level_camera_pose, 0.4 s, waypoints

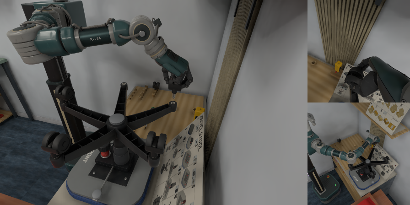R 87 285 545, 7 96 27, 96 0 -27, 40, tips 15 19 124, 24 74 125, 6 74 125, -11 42 56, -22 42 51. Base. Camera 1429, 1 57 82, 100 -2 0
R522571386507596527596500473040t500500500i500500500m500500500r500500500l500500500 B500500500

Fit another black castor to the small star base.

R522575386508596526596500473025t504539486i498479495m500480493r501499501
